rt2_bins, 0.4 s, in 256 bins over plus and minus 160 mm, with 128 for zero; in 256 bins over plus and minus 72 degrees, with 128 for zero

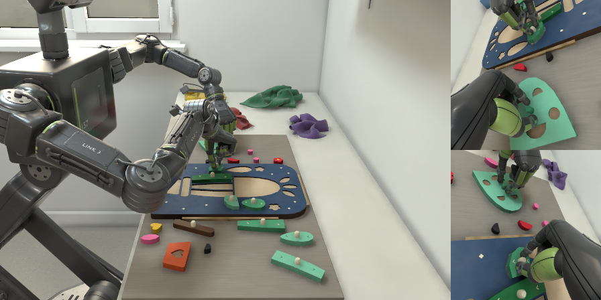R 398 149 858, -4 1 -100, 43 90 0, 0, tips 15 35 125, 16 58 126, 7 44 66, -10 42 59, -22 40 54. L 364 340 842, 0 0 -100, -62 79 0, 9, tips 15 -30 124, 15 -64 126, 6 -44 74, -10 -40 66, -21 -39 60. Base. Camera 646 -957 1433, -18 89 -43, 98 20 1

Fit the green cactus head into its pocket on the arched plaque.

0 128 128 125 128 128 128 255 128 128 128 128 128 128 128 128 128 128 128 128 128 128 128 128 128 127 128 128 128 232 128 128 128 128 128 128 128 128 128 128 128 128 128 128 128 128 128 128
